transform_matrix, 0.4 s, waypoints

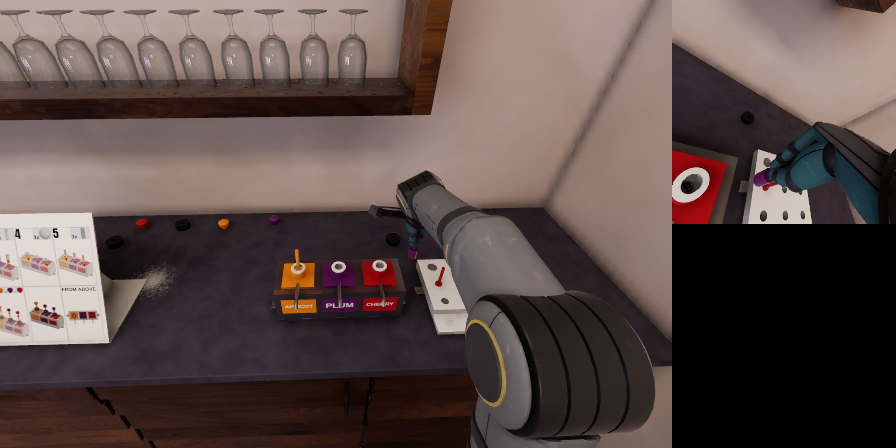R 534 -39 200, 0 -1 -100, 87 -50 1, 0, tips 13 32 104, 18 41 105, 3 45 106. Base. Camera 25 156 662, 78 -3 -63, -4 -100 0
matrix: 0.499 0.867 0.004 0.534 0.867 -0.499 -0.005 -0.039 -0.003 0.006 -1.000 0.200; gripper: 0.000; thumb: 0.013 0.032 0.104; index: 0.018 0.041 0.105; middle: 0.003 0.045 0.106
base: 0.000 0.000 0.000

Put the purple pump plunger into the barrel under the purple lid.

matrix: 0.499 0.867 0.002 0.526 0.867 -0.499 -0.002 0.076 -0.001 0.003 -1.000 0.200; thumb: 0.013 0.037 0.102; index: 0.018 0.040 0.105; middle: 0.003 0.040 0.104
